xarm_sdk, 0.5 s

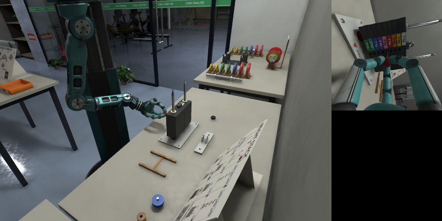R 174 329 97, 73 68 0, 44 -47 76, 11, tips 0 -14 152, 12 7 151, -12 7 152. Base. Camera 1023 132 636, -83 20 -51, 26 96 -4
arm.set_servo_cartesian([174.5, 328.7, 96.7, 90.1, -40.2, 132.9])
arm.set_gripper_position(65)
arm.move_thumb(0.0, -13.8, 151.8)
arm.move_index(12.5, 7.2, 151.4)
arm.move_middle(-11.9, 6.8, 151.7)
base.move(0.0, 0.0, 0.0)

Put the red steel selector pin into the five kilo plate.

arm.set_servo_cartesian([181.5, 335.1, 96.6, 90.1, -40.3, 132.9])
arm.set_gripper_position(44)
arm.move_thumb(1.0, 5.7, 140.5)
arm.move_index(-12.6, -5.8, 134.3)
arm.move_middle(17.2, -3.2, 132.7)
